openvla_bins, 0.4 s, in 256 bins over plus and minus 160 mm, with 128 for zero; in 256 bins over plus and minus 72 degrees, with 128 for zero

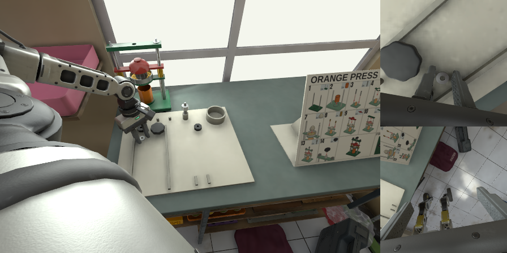R 466 -7 187, 0 67 75, 75 49 -44, 110. L -178 41 663, 11 74 66, -68 54 -49, 29. Base. Head 41 48. Camera 541, 0 -67 -74

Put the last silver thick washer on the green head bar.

128 128 128 128 128 128 255 128 121 123 128 127 127 0 128 128 128 128 128
